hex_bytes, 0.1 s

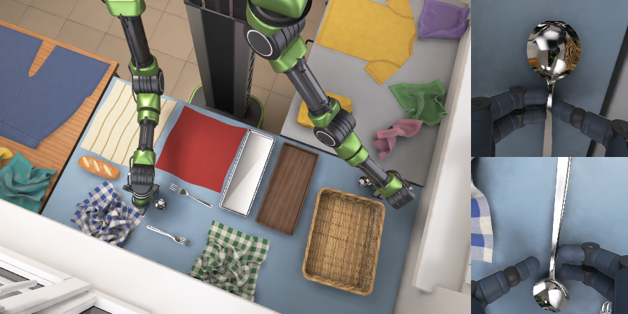R -337 1260 119, 0 100 0, 36 0 93, 19, tips 0 -19 129, 12 17 131, -12 18 130. L 600 1263 177, 1 100 0, 35 0 93, 1, tips 0 9 129, 12 -9 130, -12 -9 130. Base. Camera 1268, 1 97 23, 100 -1 0

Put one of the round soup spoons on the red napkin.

800800800800800800D9F800800800800800800800800800800800800800800800FFF800800800800800800800800800800800800
